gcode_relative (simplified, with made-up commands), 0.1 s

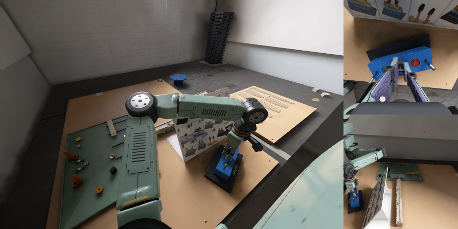R 362 -432 100, 0 1 -100, 11 -99 -1, 11. Base. Camera 230 -44 577, 67 -41 -62, -52 -86 0

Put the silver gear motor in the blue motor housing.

G91 G1 X0.0 Y0.0 Z0.0 A0.0 B0.0 C0.0 S22.1
